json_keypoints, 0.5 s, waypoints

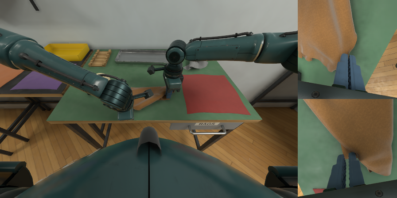R 451 -92 850, 0 -1 -100, 99 10 0, 7. L 373 82 845, 43 0 -90, -90 -10 -43, 1. Base. Head 0 50. Camera 106 0 1228, 64 0 -77, 0 -100 0
{"right": {"points": [451.3, -91.9, 969.7, 437.5, -93.9, 849.8, 464.6, -91.1, 849.7]}, "left": {"points": [321.5, 81.1, 953.4, 363.2, 80.6, 840.4, 382.4, 82.7, 849.5]}, "base": [0.0, 0.0, 0.000], "head": [0.001, 0.872]}

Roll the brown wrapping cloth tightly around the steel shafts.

{"right": {"points": [453.9, -91.5, 955.8, 443.6, -93.3, 835.9, 463.8, -91.1, 835.8]}, "left": {"points": [321.6, 81.1, 953.9, 363.8, 80.7, 841.1, 381.8, 82.7, 849.6]}, "head": [0.003, 0.872]}
